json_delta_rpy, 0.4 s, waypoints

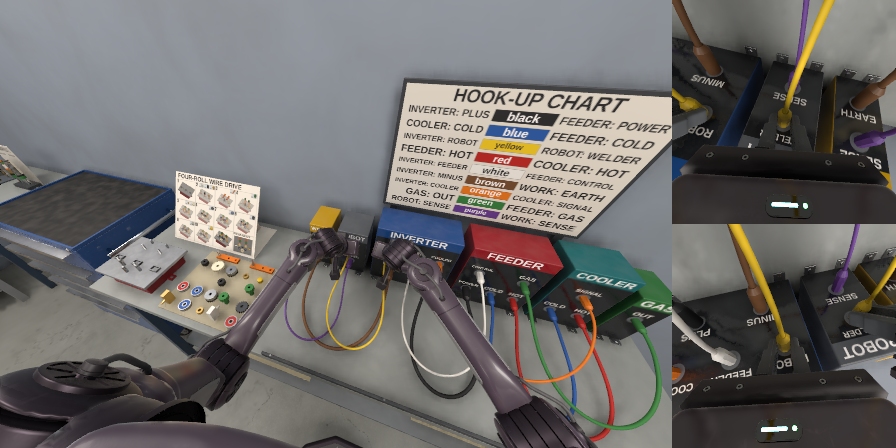R 654 23 1039, 65 14 -74, -1 98 17, 17. L 654 151 1020, 65 -14 -75, 0 98 -19, 18. Base. Camera 125 27 1609, 72 24 -66, 32 -95 0

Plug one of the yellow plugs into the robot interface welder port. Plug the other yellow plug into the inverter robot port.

{"right": {"position": {"x": 6.7, "y": -0.3, "z": 0.4}, "rotation": {"roll": 0.5, "pitch": -1.3, "yaw": -0.5}, "grip": 0.00}, "left": {"position": {"x": 6.6, "y": -0.3, "z": 0.3}, "rotation": {"roll": 0.0, "pitch": -1.6, "yaw": 0.4}, "grip": 0.00}, "base": {"forward": 0.6, "left": 0.2, "turn_left": 0.0}}
